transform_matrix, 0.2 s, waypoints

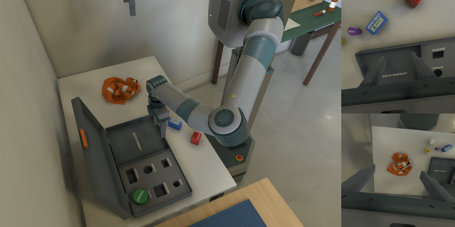R 477 -214 463, 0 0 -100, 0 100 0, 128. L 483 228 91, 0 1 -100, -6 100 1, 70. Base. Camera 680 922 1005, -22 -63 -75, -94 33 1
right matrix: -1.000 0.000 -0.003 0.477 0.000 1.000 -0.001 -0.214 0.003 -0.001 -1.000 0.463; gripper: 0.128
left matrix: -0.998 -0.064 -0.003 0.483 -0.064 0.998 0.010 0.228 0.002 0.010 -1.000 0.091; gripper: 0.070
base: 0.000 0.000 0.000

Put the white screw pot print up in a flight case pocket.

left matrix: -0.998 -0.063 -0.007 0.446 -0.063 0.998 0.005 0.170 0.007 0.005 -1.000 0.092
